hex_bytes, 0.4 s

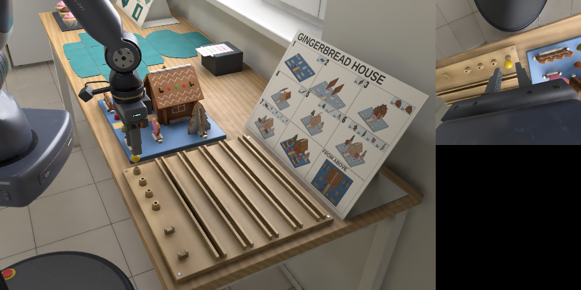R -187 540 786, 0 100 -2, -44 2 90, 32. Base. Camera 620, 0 57 83, 100 -1 0

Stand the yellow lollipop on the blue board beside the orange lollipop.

8018048C080A81D7FFB46800800800
